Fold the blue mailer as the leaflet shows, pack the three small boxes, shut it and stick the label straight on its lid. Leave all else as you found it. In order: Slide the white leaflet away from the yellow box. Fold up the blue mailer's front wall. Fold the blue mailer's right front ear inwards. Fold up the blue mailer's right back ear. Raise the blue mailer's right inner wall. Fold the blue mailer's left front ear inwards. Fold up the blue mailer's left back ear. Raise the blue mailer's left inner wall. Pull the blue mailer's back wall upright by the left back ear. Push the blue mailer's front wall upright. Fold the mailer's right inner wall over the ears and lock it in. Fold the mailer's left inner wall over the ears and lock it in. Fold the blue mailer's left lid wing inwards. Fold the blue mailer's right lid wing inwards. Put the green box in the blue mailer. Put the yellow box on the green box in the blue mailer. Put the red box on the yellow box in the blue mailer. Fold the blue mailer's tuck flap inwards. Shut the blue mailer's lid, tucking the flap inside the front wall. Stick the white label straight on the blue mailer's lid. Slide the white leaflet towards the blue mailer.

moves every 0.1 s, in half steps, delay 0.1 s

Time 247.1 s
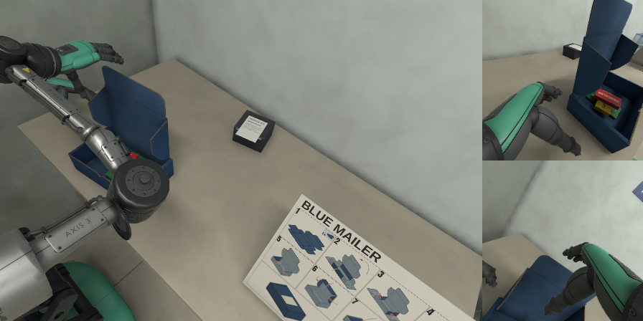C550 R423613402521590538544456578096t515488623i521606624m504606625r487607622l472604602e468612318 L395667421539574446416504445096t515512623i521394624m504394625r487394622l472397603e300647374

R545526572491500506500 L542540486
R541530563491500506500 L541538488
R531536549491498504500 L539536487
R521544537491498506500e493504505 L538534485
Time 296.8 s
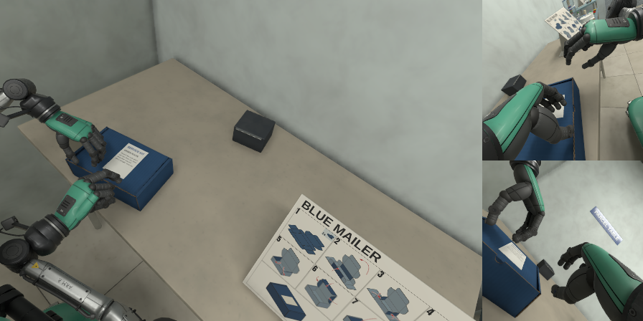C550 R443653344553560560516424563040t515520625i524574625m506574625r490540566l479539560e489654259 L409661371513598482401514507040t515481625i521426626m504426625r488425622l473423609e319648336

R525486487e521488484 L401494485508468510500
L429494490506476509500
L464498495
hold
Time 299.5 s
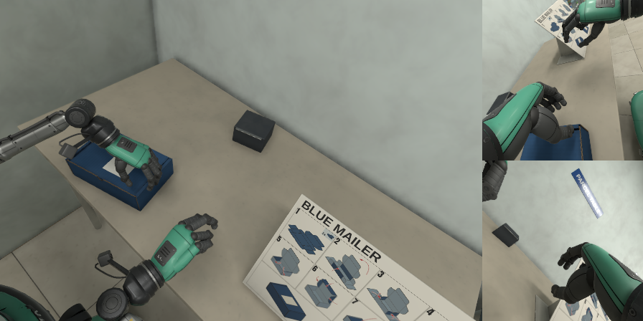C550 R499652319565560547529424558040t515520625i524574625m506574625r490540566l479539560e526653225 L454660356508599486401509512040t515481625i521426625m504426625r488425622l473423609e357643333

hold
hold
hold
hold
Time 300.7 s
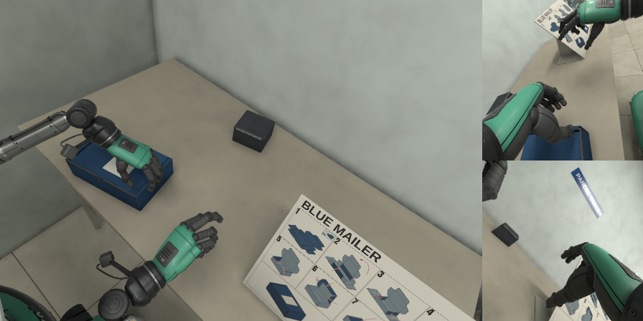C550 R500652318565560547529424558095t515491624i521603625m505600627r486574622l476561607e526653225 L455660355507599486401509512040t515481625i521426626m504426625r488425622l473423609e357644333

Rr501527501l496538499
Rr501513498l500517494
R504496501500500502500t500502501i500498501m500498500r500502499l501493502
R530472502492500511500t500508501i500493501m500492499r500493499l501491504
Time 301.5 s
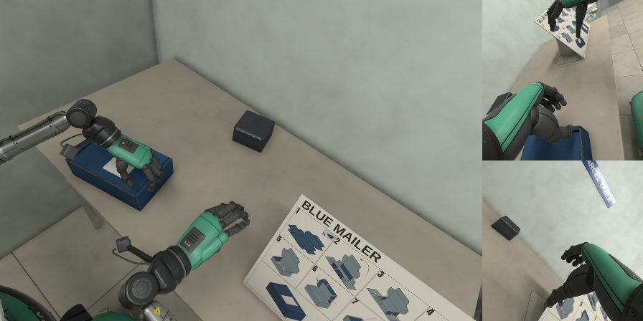C550 R512641319555574538539437567075t515502627i521591626m504593625r487591622l473587610e531648224 L455660355507599486401509512040t515481625i521426625m504426625r488425622l473423609e357643333

R581420504476498530500t500503498i500489500m500488500r500488500l500493499e533452517
R583424502474498530500t500508499i500489500m500488500r500494500l500498499e526456521
R585428502474498530500t500510500i500495500m500495500r500495500l500498500e523454527
R586436498476500530500t500512500i500495500m500495500r500496500e521454527
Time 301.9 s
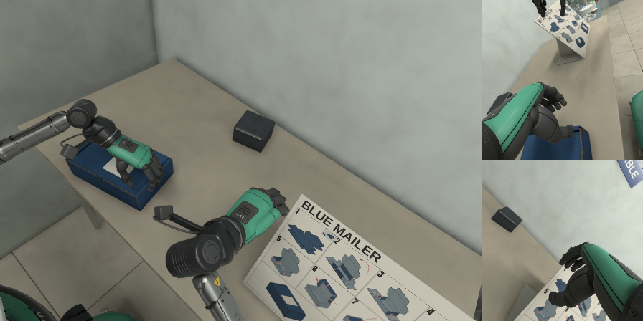C550 R528626319538589524549459577054t515509624i521577626m504578626r487579622l473579609e538639227 L455660355507599486401509512040t515481625i521426626m504426625r488425622l473423609e357644333

R587446494476500530500t500506500i500495500
R589456491476498530500t500500499i500498500m500498500
R594466488476498530500t500502500
R599478483474498530500t501511499i500495499m500497499e519450506
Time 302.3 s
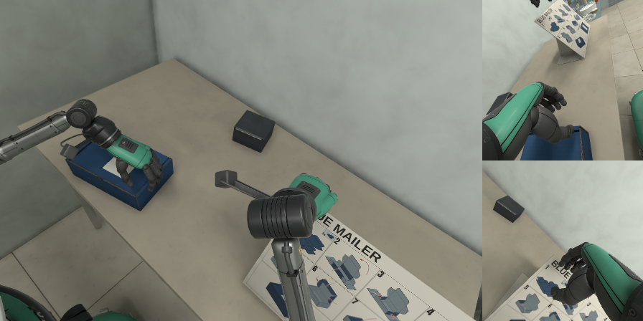C550 R545616317518598508554484583043t515516624i521574626m504575625r487575622l473577609e542630232 L455660355507599486401509512040t515481625i521426626m504426625r488425622l473423609e357644333

R602488479474498528500t500501501i500501500m499500500e523442496
R605496476476500528500t500499500i500502500e522438490
R605504472476500528500m500501500e518440493
R608508470476500528500e511444508
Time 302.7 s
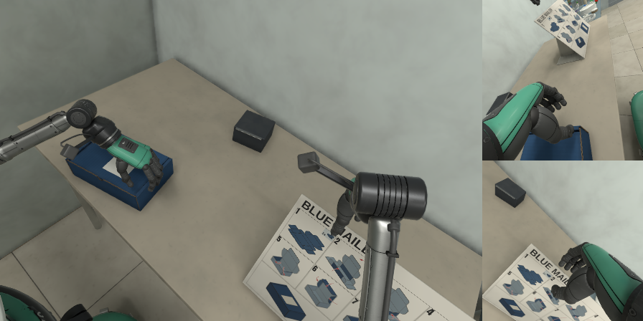C550 R567614312495599487554513583040t515519624i521574625m504574625r487575622l473577609e547616232 L455660355507599486401509512040t515481625i521426626m504426625r488425622l473423609e357643333

R608512470474500528500
R598512476477500526500
R585512480479498522500
R569510481484498517500
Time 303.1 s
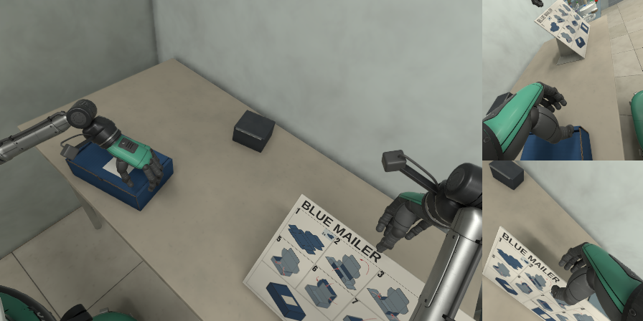C550 R587616306477593472548536580041t515519624i521575625m504574625r487575622l473577609e547604240 L455660355507599486401509512040t515481625i521426626m504426625r488425622l473423609e357644333

R542506486490500510500
hold
hold
R500504500
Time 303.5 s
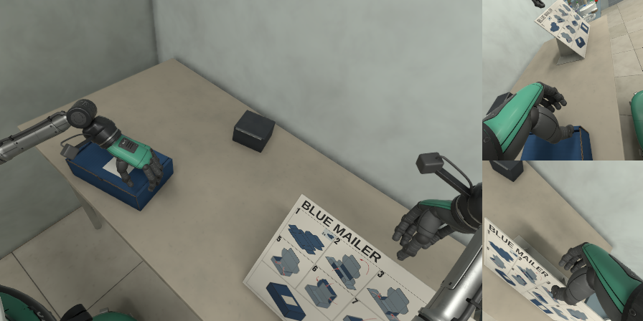C550 R592617304472590467546542578041t515519624i521575625m504574625r487575622l473577609e545598244 L455660355507599486401509512040t515481625i521426626m504426625r488425622l473423609e357643333

R497520495
R492536490
R491548486
R491548486
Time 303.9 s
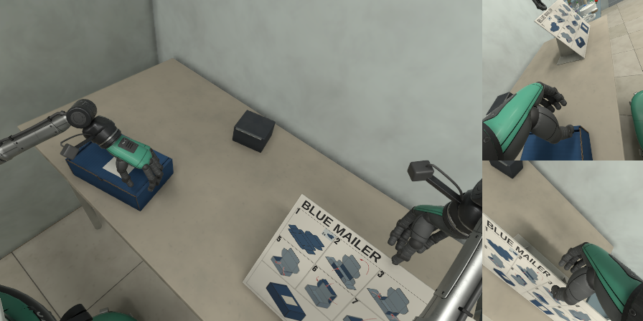C550 R591623302473591467546542578041t515519624i521575625m504574625r487575622l473577609e546604240 L455660355507599486401509512040t515481625i521426625m504426625r488425622l473423609e357643333

R488550488500500500500
R488546488
R493530493
hold
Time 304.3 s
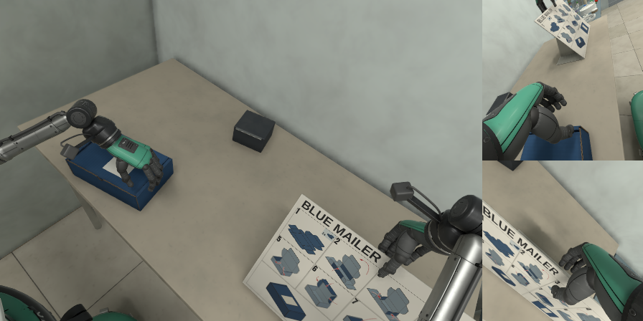C550 R589632300473591467546542578041t515519624i521575625m504574625r487575622l473577609e547612235 L455660355507599486401509512040t515481625i521426626m504426625r488425622l473423609e357644333

hold
hold
R498500500t500505500i500495500m500495500r500495500l500496500
hold
Ri500495500m500495500r500495500l500496500
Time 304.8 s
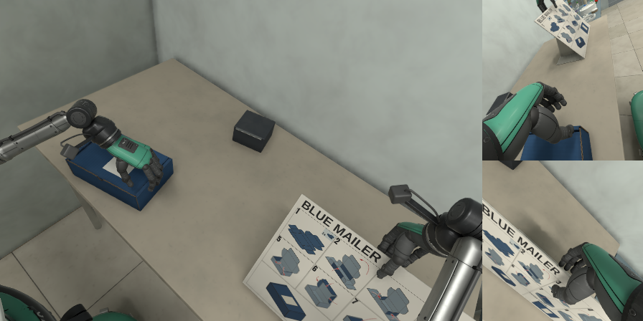C550 R589632300473591467546542578035t515521624i521572625m504571625r487572622l473575609e547612235 L455660355507599486401509512040t515481625i521426626m504426625r488425622l473423609e357643333

Rt500504500i500495500m500495500r500495500l500495500
Ri500495500m500496500r500495500
Rt500504500i500495500m500495500r500495500l500495500
Rt500504500i500495500m500495500r500495500l500495500
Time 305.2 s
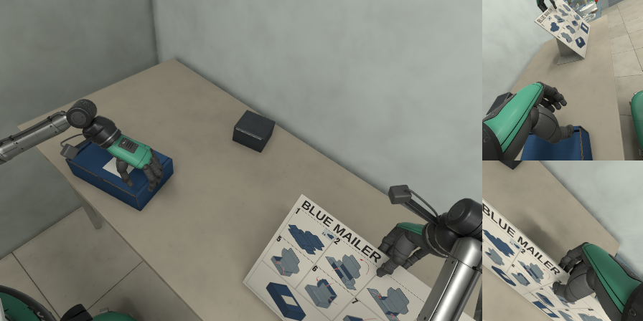C550 R589632300473591467546542578025t515526624i521566625m504566625r487566622l472569609e547612235 L455660355507599486401509512040t515481625i521426625m504426625r488425622l473423609e357643333

Rt500504500i500495500m500495500r500495500l500495500
Rt500504500i500494500m500495500r500494500l500494500
Rt500504500i500494500m500495500r500494500l500494500
Rt500504500i500494500m500495500r500494500l500494500
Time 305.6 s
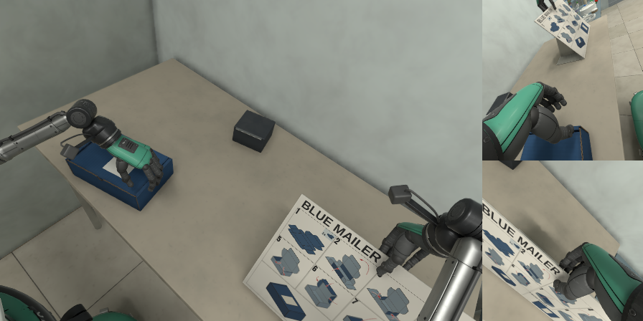C550 R589632300473591467546542578012t515531624i521558626m504558625r487558622l472561609e547612235 L455660355507599486401509512040t515481625i521426625m504426625r488425622l473423609e357643333

Rt500504500i500494500m500495500r500494500l500494500
Rt499504500i500494500m500495500r500495500l500494500
Rm500495500
Rt500504498i500497498m500500499r500496500l501495500
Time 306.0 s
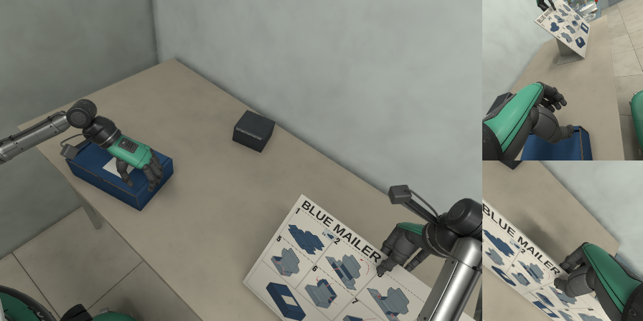C550 R589632300473591467546542578003t515534625i521552626m504553625r487552622l472555610e547612235 L455660355507599486401509512040t515481625i521426626m504426625r488425622l473423609e357643333

Rt501509497i500496498m500500499
Rt501514495i500494496m500500498
Ri499493497
Ri499491496m500498499r500499499l500499500
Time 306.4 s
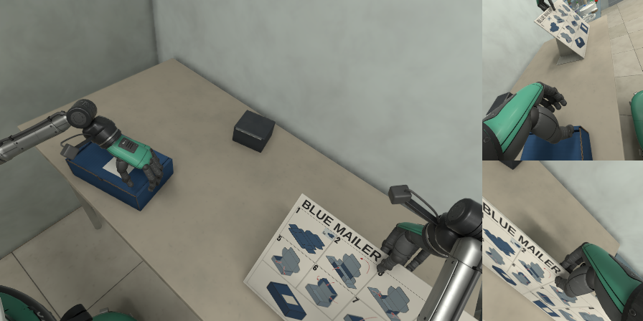C550 R589632300473591467546542578000t516538623i521552625m504552624r487549622l473551610e547612235 L455660355507599486401509512040t515481625i521426626m504426625r488425622l473423609e357643333

Rt501511496i499489496r501496498
hold
Rt501512496r501497499
Rt501513496
Ri499489496m500498500l500499500
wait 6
R500490500
R500482500
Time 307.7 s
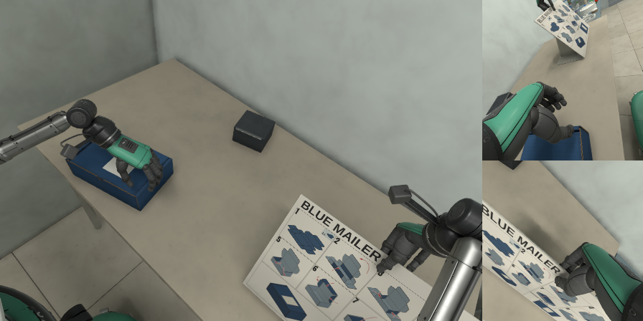C550 R589632300473591467546542578000t516537624i521551626m504550624r488548622l473549610e547612235 L455660355507599486401509512040t515481625i521426626m504426625r488425622l473423609e357643333

R495478505
R486480509m500498498
R471484521
R459488533
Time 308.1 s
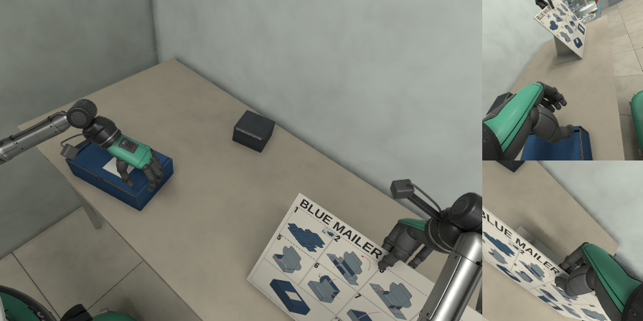C550 R587628302473591467546542578000t516537624i521551626m504550624r488548622l473549610e547610236 L455660355507599486401509512040t515481625i521426626m504426625r488425622l473423609e357643333

R445494544
R437496551
R433498552e489506524
R433498552e489502526
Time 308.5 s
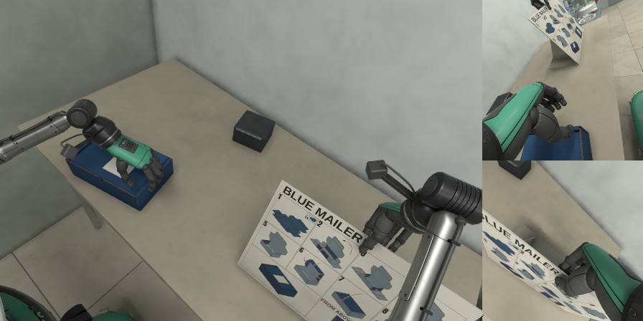C550 R578627309473591468546542578000t516537624i521551626m504550623r488548622l473549610e545612240 L455660355507599486401509512040t515481625i521426626m504426625r488425622l473423609e357643333

R433498552e491496523
R432498554e491494527
R432498554e488496532
R432498554e483498537
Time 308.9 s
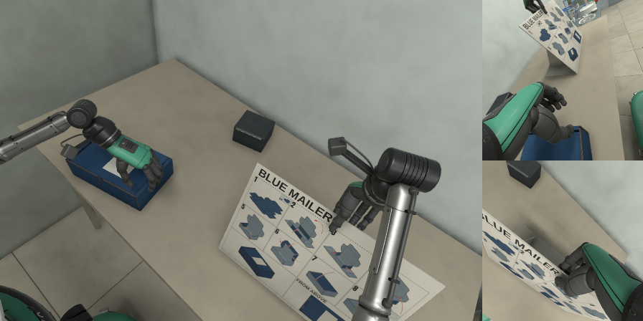C550 R564627320473591467546542578000t516537624i521551625m504550623r488548622l473549610e544612245 L455660355507599486401509512040t515481625i521426626m504426625r488425622l473423609e358644333

R433498552
R433498552
R438500547
R449502541
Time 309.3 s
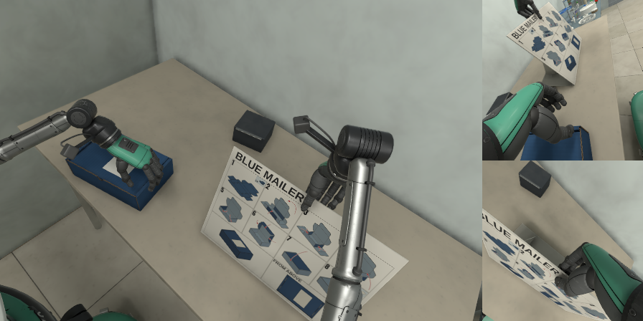C550 R551627330473591467546542578000t516537624i521551625m504550623r488548622l473549610e540611253 L455660355507599486401509512040t515481625i521426626m504426625r488425622l473423609e358644333

R466506526
R483510513
R493512505
R498514500
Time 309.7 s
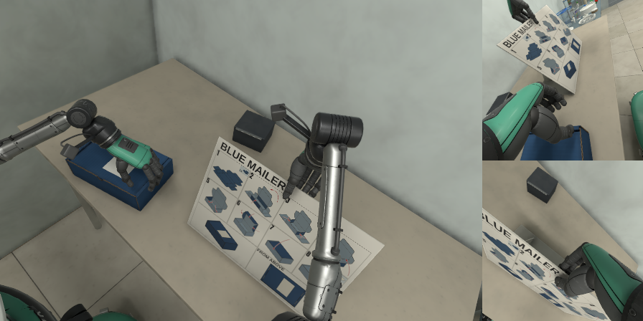C550 R543628337473591467546542578000t516537624i521551625m504550623r488548622l473549610e536612257 L455660355507599486401509512040t515481625i521426626m504426625r488425622l473423609e357644333

R500516500
R500514498
R500508498
hold
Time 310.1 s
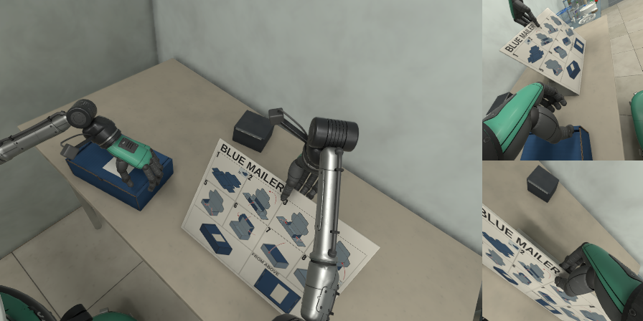C550 R543631337473591467546542578000t516537624i521551625m504550623r488548622l473549610e536614257 L455660355507599486401509512040t515481625i521426626m504426625r488425622l473423609e357644333

hold
Rt500511497i499493497r500498499
Rt500504499i500497499m500499500r500499500
Rt500499500i500501500m500501500r500501500
Rt500499500i500501500m500501500r500501500l500502500
Rt500498500i500502500m500502500r500502500l500503500
R498500500t500498500i500502500m500503500r500503500l500504500
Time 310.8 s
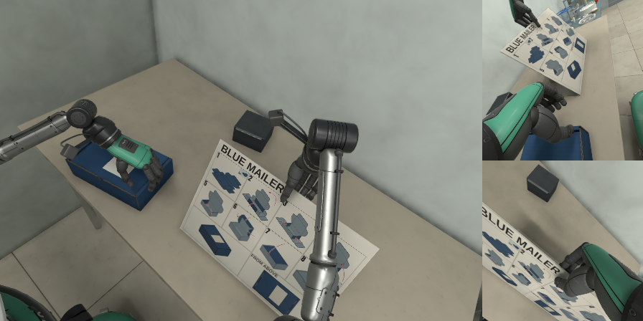C550 R543631337473591467546542578002t516535624i522553626m504551623r488549622l473550610e536614257 L455660355507599486401509512040t515481625i521426626m504426625r488425622l473423609e357644333

Rt500494500i500507500m500507501r500507500l500506500
Rt500489500i500516499m500513501r500515500l500517500
Rt500485500i499520499m500516501r500517500l500520500
Rt500483500i499519500m500518501r500517500l500520500
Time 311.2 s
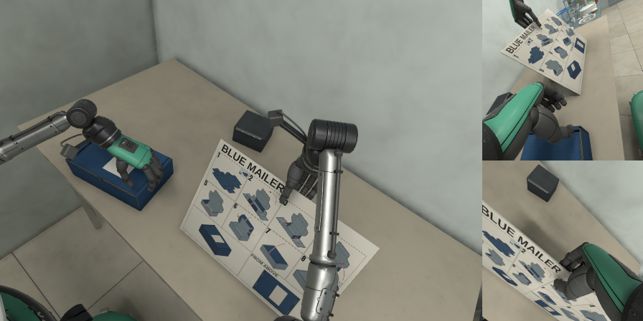C550 R543632337473591467546542578016t515529624i522561626m504559624r487557622l472558610e536614257 L455660355507599486401509512040t515481625i521426626m504426625r488425622l473423609e357644333

Rt500482500i500516500m500515501r500517500l500517500
Rt500482500i500515500m500517501r500520500l501517499
Rt500484500i500515500m500518500r500516500l501515498
Rt500491500r500514499
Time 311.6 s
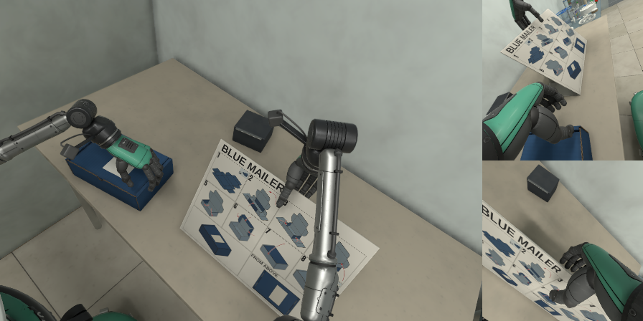C550 R543632337473591468546542578066t515504625i521587625m504584626r487585622l473588609e536614257 L455660355507599486401509512040t515481625i521426626m504426625r488425622l473423609e357644333

Rt500497500l500505498
hold
Rr500501500
Rl499503499
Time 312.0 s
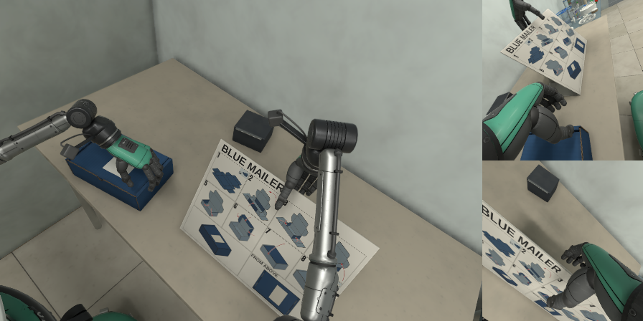C550 R543632337473591468546542578080t515499625i521594625m504594625r487595621l473593608e536614257 L455660355507599486401509512040t515481625i521426626m504426625r488425622l473423609e357644333

hold
hold
R507474507 L489480502t500505500i500495500m500494500r500494500l500494500
R513448515 L479460504t500511500i500489500m500489500r500489500l500490500
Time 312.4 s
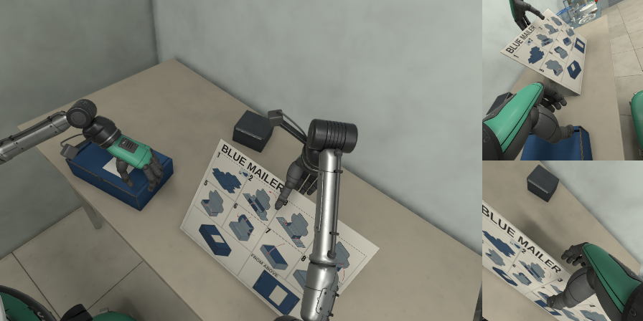C550 R543630337473591467546542578080t515499625i521594625m504594625r487595622l472596607e536613258 L454659355507599486401509512043t515482625i521424626m504424625r488424622l473422609e357643333

R517430520 L472448507t500515500i500485500m500485500r500486500l500489500
R514432521 L473450505t500515500i500486500m500486500r500486500l500490498
R516434521 L475450505i500491500
R515438519e482426521 L474450507l500494498
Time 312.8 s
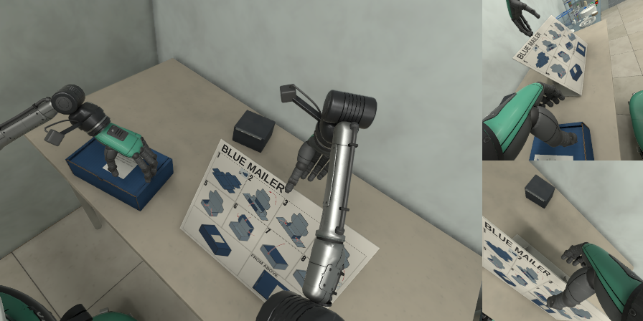C550 R546618341473590467546542578080t515499625i521594625m504594625r487595622l472596607e534604262 L450650356507599486401509512075t515498625i521408626m504408626r487408622l473409608e355640335

R510458512 L474448507
L475452505
L483468503
hold
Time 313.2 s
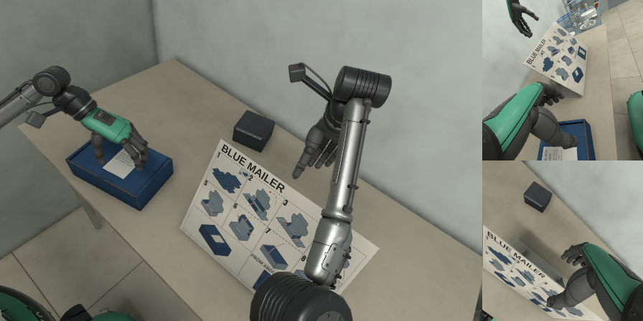C550 R547611343473591467546542578080t515499625i521594625m504594625r487595622l472596607e531594266 L444640358508599486401509512080t515501625i521406626m504406625r487406622l472404607e353636336

hold
hold
hold
hold
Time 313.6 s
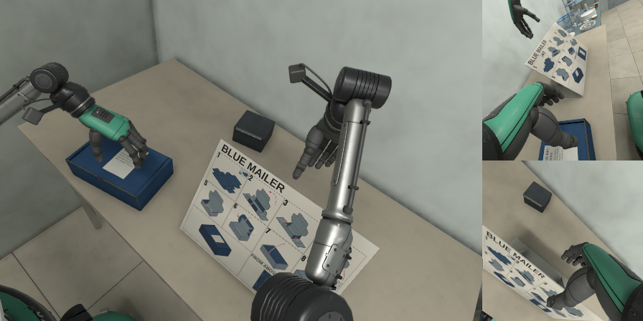C550 R548612343473591467546542578080t515499625i521594625m504594625r487595622l472596607e531594266 L444640358507599486401509512080t515501625i521406626m504406625r487406622l472404607e353636336

hold
hold
hold
hold
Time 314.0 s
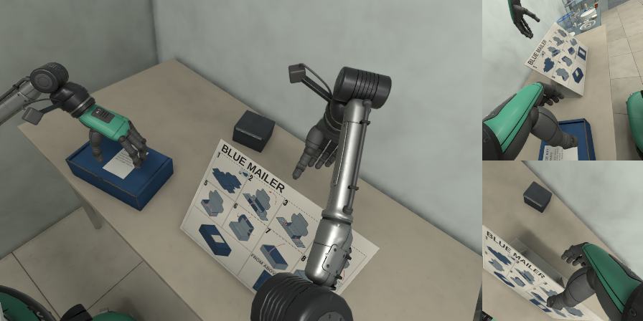C550 R548612343473591468546542578080t515499625i521594625m504594625r487595622l472596607e531594266 L444640358507599486401509512080t515501625i521406626m504406625r487406622l472404607e353636336

hold
hold
hold
hold
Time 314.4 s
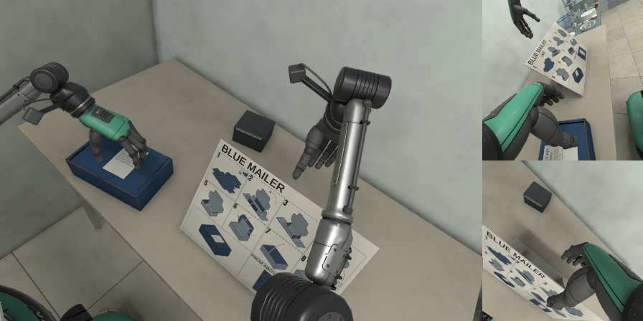C550 R548612343473591468546542578080t515499625i521594625m504594625r487595622l472596607e531594266 L444640358507599486401509512080t515501625i521406626m504406625r487406622l472404607e353636336

done
